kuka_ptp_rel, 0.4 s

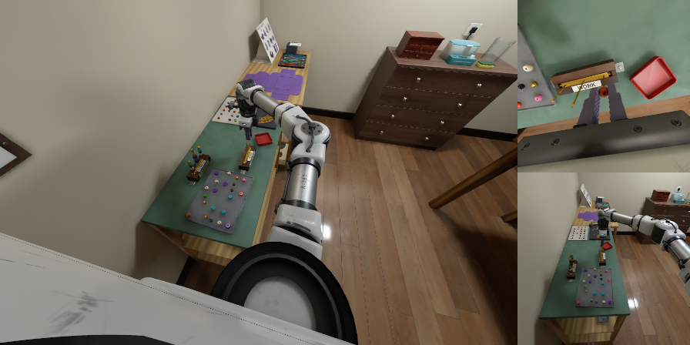R joints 9 91 -94 59 -87 87 -40, 861 230 118, 0 0 -100, 100 0 0, 15. Torso joints 637. Base. Camera 243 19 662, 60 16 -79, 25 -97 0

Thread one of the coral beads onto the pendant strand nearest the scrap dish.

PTP_REL {A1 -0.50, A2 -3.22, A3 -1.82, A4 -1.08, A5 -1.69, A6 -3.23, A7 -0.40}
GRIP(11.4)
